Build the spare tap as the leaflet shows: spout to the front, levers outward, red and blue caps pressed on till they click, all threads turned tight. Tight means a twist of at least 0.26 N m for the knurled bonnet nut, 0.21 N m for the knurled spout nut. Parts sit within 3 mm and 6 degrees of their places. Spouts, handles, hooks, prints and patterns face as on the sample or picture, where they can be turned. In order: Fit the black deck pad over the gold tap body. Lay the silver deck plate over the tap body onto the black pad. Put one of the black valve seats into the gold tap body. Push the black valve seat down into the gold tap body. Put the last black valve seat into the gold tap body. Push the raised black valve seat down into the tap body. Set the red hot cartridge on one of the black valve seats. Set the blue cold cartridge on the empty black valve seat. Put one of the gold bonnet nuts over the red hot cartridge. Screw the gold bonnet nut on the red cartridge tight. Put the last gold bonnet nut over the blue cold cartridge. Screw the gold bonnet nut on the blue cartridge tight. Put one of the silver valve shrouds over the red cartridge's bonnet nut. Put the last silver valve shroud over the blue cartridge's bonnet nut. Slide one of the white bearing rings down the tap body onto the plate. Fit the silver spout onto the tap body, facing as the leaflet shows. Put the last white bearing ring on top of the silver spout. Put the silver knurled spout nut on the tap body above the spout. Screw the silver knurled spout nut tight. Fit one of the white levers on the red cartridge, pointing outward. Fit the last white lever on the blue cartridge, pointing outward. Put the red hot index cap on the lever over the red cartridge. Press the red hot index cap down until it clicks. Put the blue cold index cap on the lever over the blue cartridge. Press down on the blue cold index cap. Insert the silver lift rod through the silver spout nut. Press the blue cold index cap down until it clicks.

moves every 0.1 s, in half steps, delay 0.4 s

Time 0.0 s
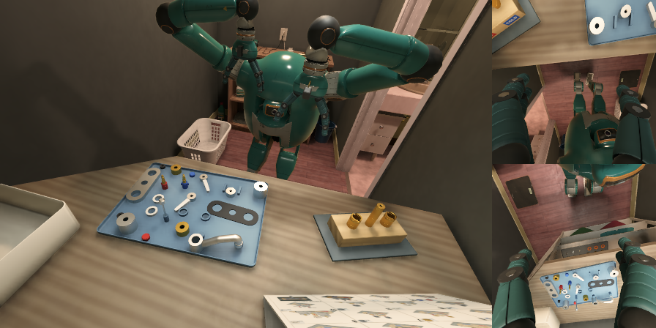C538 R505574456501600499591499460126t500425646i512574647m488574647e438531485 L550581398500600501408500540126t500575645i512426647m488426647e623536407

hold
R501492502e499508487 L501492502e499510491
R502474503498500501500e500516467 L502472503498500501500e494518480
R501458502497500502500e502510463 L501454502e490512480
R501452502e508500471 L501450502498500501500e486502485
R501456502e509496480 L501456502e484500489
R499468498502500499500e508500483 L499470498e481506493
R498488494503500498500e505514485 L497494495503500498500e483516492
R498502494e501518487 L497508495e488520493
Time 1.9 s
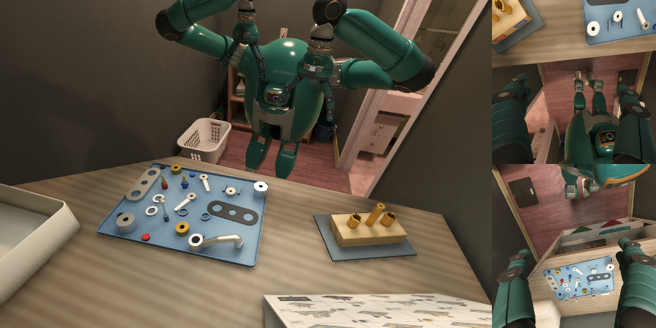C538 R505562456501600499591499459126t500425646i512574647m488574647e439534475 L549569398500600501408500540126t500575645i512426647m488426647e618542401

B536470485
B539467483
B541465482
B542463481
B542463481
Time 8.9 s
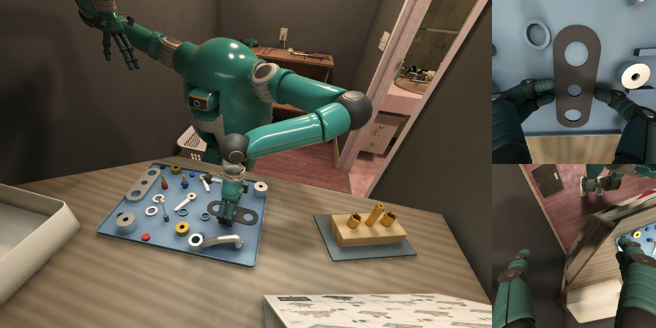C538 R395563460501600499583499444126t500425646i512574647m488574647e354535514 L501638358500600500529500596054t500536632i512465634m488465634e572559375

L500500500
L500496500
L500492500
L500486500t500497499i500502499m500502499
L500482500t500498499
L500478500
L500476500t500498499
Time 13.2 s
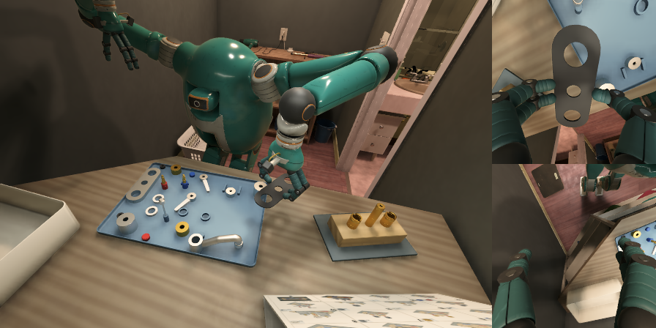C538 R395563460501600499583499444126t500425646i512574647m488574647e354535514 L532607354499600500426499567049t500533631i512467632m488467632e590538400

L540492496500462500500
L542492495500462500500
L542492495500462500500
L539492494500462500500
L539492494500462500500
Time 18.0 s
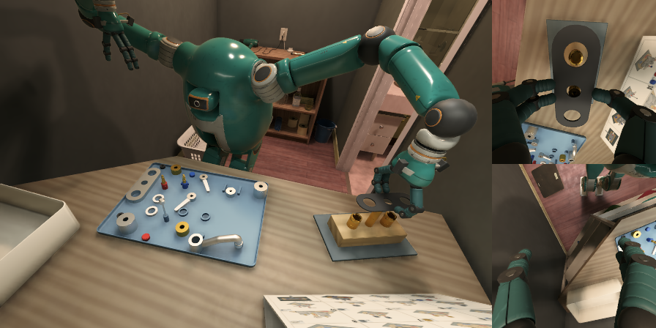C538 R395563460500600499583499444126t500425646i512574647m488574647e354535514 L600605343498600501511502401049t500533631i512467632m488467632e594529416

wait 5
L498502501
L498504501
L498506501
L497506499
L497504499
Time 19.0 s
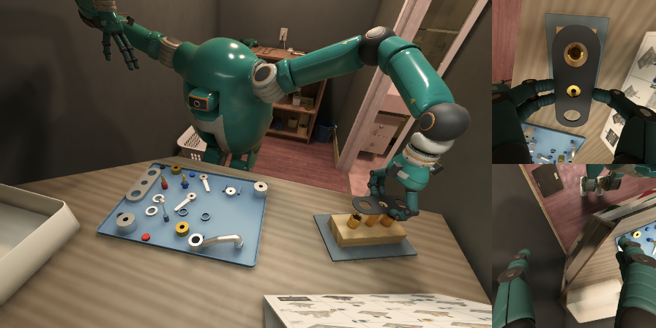C538 R395563460500600499583499444126t500425646i512574647m488574647e354535514 L598606343498600501512502401049t500533631i512467632m488467632e594529415

L497504499
hold
L500504500
L502504499m500501499
L502504499
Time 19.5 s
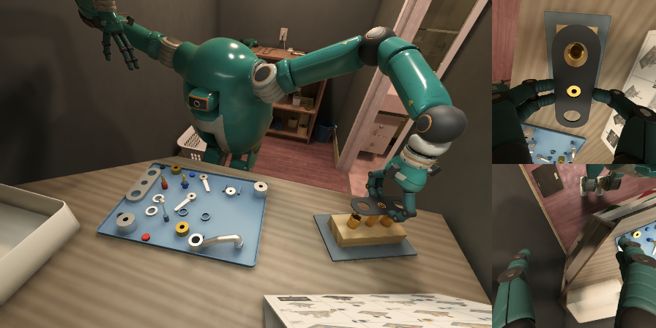C538 R395563459500600499583499444126t500425646i512574647m488574647e354535514 L597607343498600501512502401049t500533631i512468632m488468632e594530415

hold
hold
hold
hold
hold
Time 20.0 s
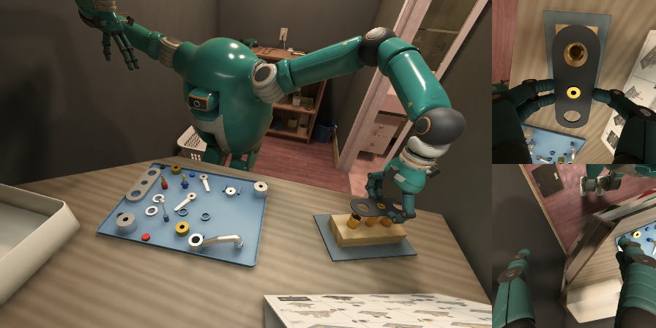C538 R395563459500600499583499444126t500425646i512574647m488574647e354535514 L597608343498600501512502401049t500533631i512468632m488467632e594530414

hold
L500512500
L500522500501502497500
L498528501
L500528500
L500528500502500499500
L500526500
L500518500m500501500
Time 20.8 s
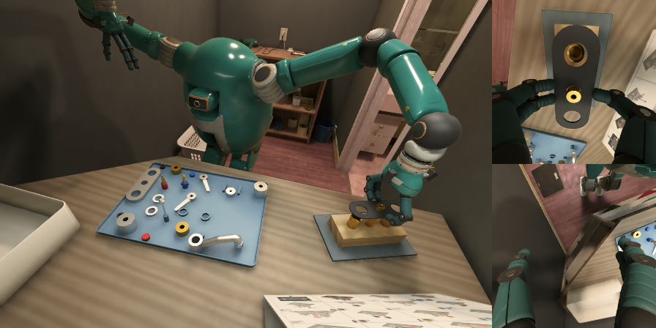C538 R395563460500600499583499444126t500425646i512574647m488574647e354535514 L597611343499600502511502401049t500533631i512468632m488467632e594530414

L500510500499500498500
hold
L500504500
hold
hold
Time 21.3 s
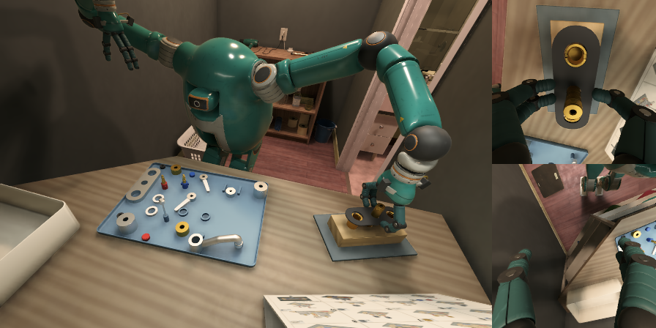C538 R395563459500600499583499444126t500425646i512574647m488574647e354535514 L597618343500600502511502401049t500533631i512468632m488467632e594531411

hold
hold
hold
hold
hold
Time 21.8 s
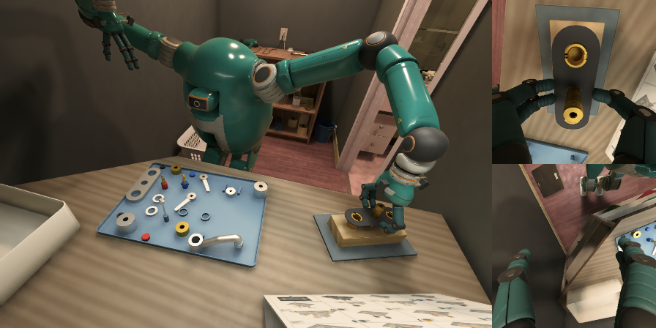C538 R395563459500600499583499444126t500425646i512574647m488574647e354535514 L597619343501600502511502401049t500533631i512468632m488468632e593532411

L500506500
L500514500
L500518500
L500520500t500499500
L501526502
L501532502
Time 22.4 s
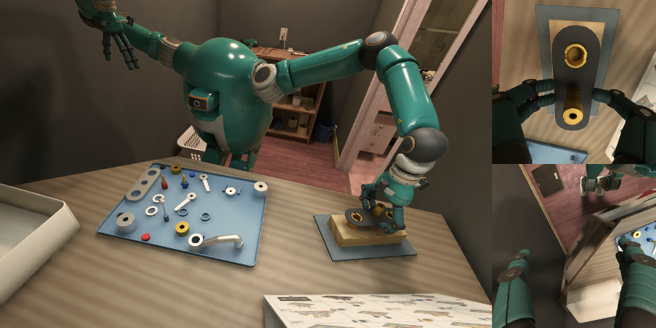C538 R395563460500600499583499444126t500425646i512574647m488574647e354535514 L597619343501600502511502401048t500533630i512468632m488468632e593532411

L501538502
L500536500
L499516498i500501500
L499508503
Lt500498499i500502499m500502499
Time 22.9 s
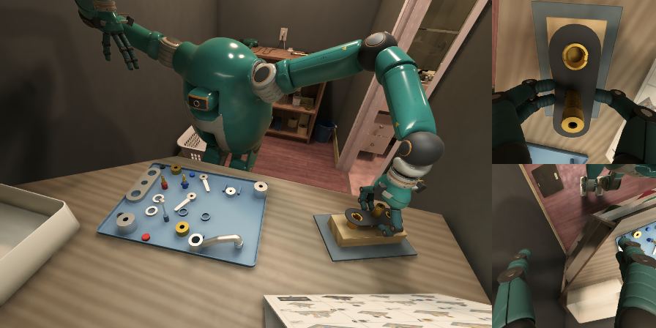C538 R395563460501600499583499444126t500425646i512574647m488574647e354535514 L597623343501600502511502401049t500534630i512467632m488467631e593532410

Lt500497499i500504499m500504499
hold
Lt500494500i500506500m500505500
Lt500504501i500496501m500496501
L500498500t500508506i500490507m500490507
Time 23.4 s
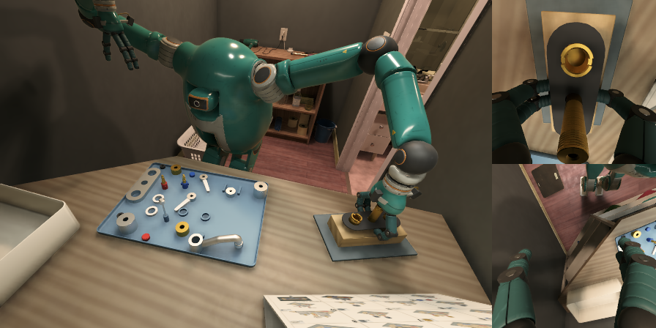C538 R395563460500600499583499444126t500425646i512574647m488574647e354535514 L597627343501600502511502401045t500531630i512469631m488469631e593534408

L500496500t500511507i500489507m500490507
L500492500t500507506
L500490500i500496503m500496503
L500486500t500503501
L500482500t500501500m500500501
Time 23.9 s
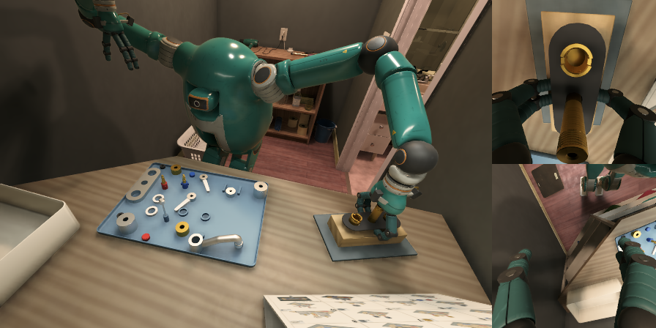C538 R395563460500600499583499444126t500425646i512574647m488574647e354535514 L597626343501600502511502401050t500534633i512467635m488467634e593533408

L500478500i500501500m500501500
L500480500
L500488500
hold
hold
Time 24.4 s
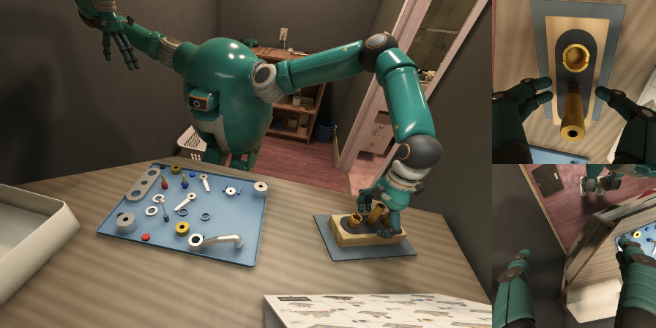C538 R395563459500600499583499444126t500425646i512574647m488574647e354535514 L597623343501600502511502401061t500540637i512461639m488461639e593532410

hold
Lt500502502i500498501m500498501
Lt500510506i500490505m500490505
Lt500523509i500482508m500482508
Lt500529507i500474507m500474507
Lt500524503i500478504m500478504
hold
